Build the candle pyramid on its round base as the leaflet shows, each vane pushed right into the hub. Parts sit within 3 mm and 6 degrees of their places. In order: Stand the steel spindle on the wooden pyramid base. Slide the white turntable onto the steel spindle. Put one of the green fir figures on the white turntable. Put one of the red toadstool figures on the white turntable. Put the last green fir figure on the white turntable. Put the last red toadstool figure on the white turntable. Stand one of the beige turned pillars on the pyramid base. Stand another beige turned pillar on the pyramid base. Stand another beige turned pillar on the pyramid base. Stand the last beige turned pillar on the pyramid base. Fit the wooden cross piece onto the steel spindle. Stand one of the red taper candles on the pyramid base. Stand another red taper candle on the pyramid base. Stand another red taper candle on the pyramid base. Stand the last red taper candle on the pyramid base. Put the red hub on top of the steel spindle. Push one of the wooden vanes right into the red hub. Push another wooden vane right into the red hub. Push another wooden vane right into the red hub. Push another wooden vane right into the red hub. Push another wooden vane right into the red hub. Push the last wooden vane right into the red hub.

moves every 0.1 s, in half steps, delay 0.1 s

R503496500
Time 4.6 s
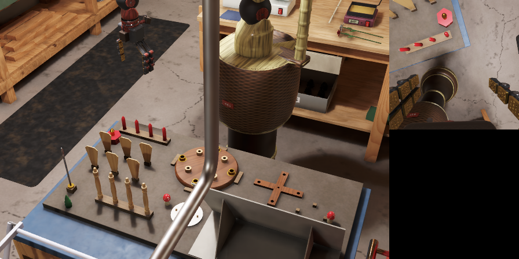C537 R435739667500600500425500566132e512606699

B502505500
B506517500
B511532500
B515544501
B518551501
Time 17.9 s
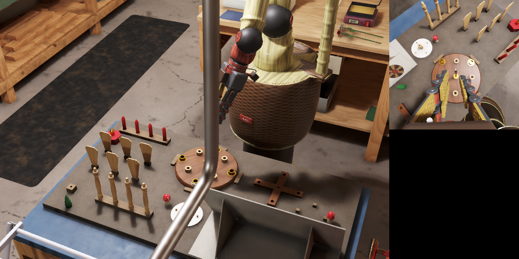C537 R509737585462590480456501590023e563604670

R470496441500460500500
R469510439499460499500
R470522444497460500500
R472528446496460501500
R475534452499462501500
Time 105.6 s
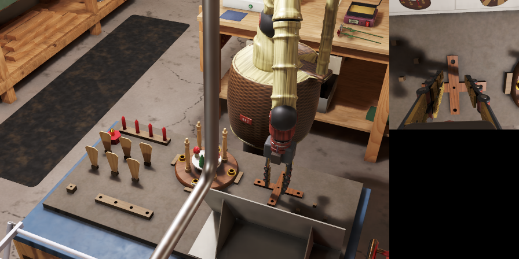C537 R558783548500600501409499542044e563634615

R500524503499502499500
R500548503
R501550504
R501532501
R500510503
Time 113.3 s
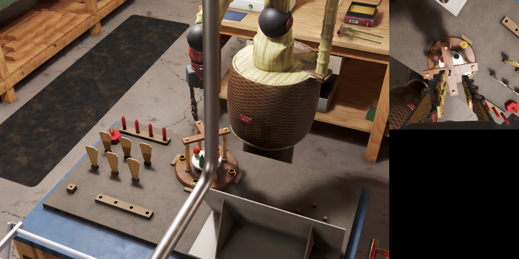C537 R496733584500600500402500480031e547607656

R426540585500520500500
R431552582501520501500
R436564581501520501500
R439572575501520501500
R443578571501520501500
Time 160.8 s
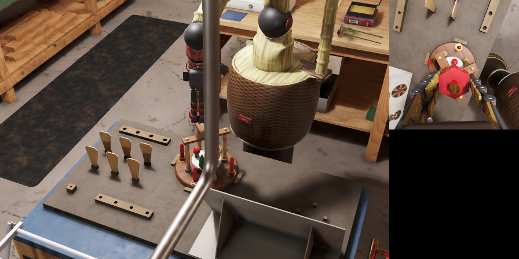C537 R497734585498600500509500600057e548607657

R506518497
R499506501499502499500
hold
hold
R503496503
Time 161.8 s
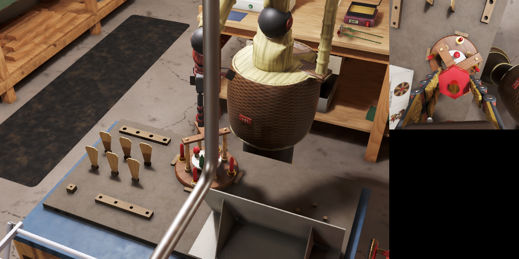C537 R501737583500600501513499599057e548608655

R500516503
hold
hold
hold
Re499508501
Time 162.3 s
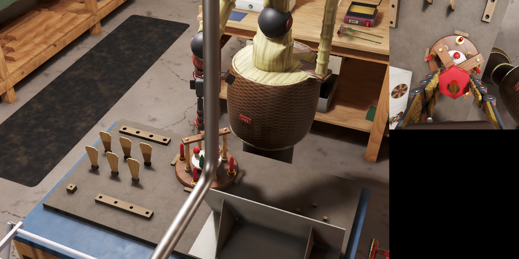C537 R501741583500600501513499599057e547609653

hold
hold
hold
R500514503
R500530503499500499511
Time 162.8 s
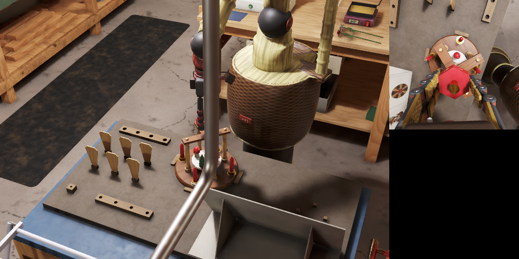C537 R501740583500600500513500599057e547609654

R500526503
hold
hold
hold
hold
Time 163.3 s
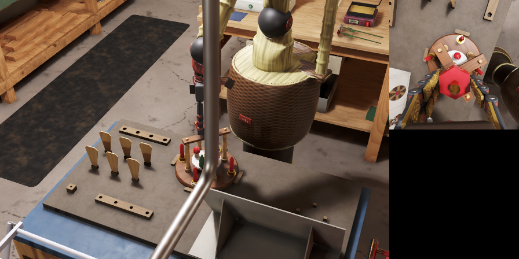C537 R501745583501600500513500599065e546611652

R500492503
R500468503
R496442504500500500460
R480432508500506500460
R458444511500510500460
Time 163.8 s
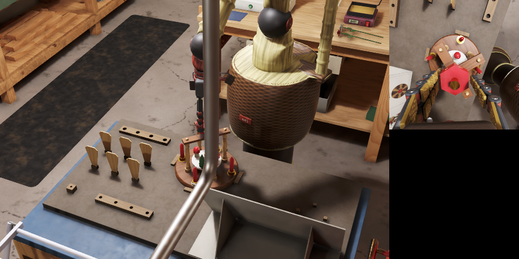C537 R501740583500600500513500599068e547609654

R433484513500514500500
R413524515500514500500
R407552517501514501460
R409554516500514503466
R413556518500514503500
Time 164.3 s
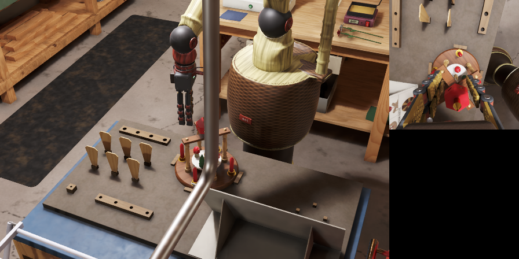C537 R484738585501600500524500597047e539611652

R414556519500514503500
R416558518500514503500
R416560518499514501500
R416562518499514501500
R417560516500514503500
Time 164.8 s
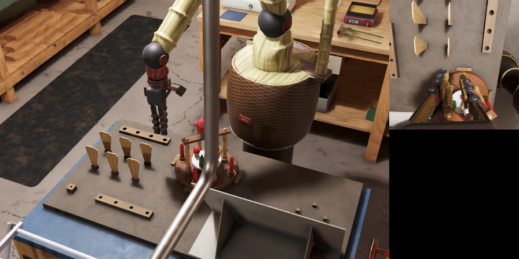C537 R462753589501600500535499593022e523621646

R434546511
R457532510500504503500
R481514506
hold
R503496500
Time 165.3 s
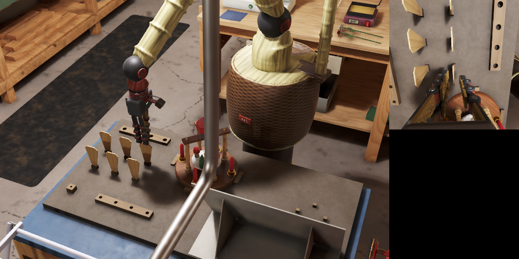C537 R447765591501600500542499591022e512631643

hold
R500498500
hold
hold
R503496500
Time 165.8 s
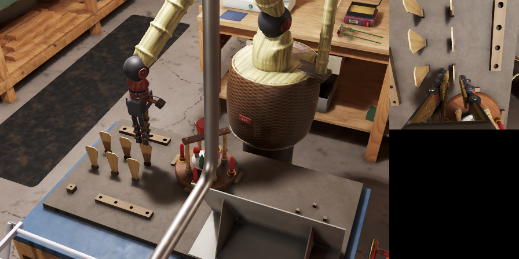C537 R447765591500600500542500591022e512631643

hold
hold
hold
R501534501
R501568501500502500500
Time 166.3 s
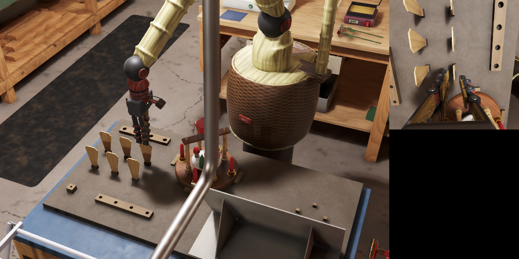C537 R447765591500600500542500591022e512631643

R503570503
R500540500
R501512501
hold
hold
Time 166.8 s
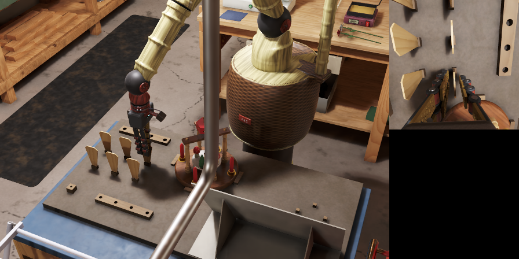C537 R447777591500600501542500591022e508637640

R501498501499500501478
hold
hold
hold
R503496503
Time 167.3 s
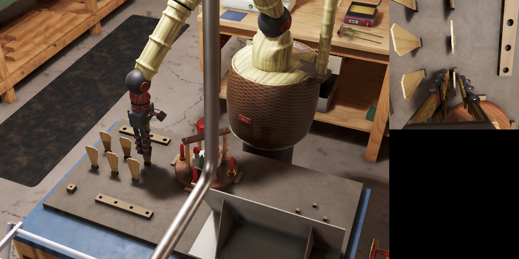C537 R447777591499600500542500591017e508637640

hold
hold
hold
hold
hold
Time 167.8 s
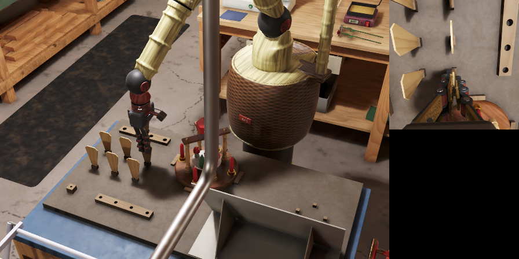C537 R447777591499600500542500591002e508637640

R501496501
R501488501
R501480501
R501470501
R501466501500500497500
R503464500499508484500
